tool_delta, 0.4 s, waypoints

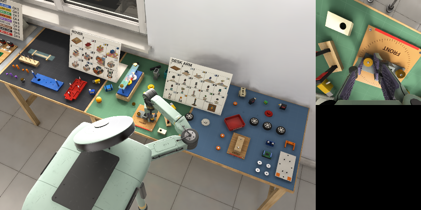R -92 1635 1045, 0 100 0, -100 0 2, 28. Base. Camera 1669, -3 82 57, 100 3 0

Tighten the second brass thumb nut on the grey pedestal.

R500500500500500500486 B500500500
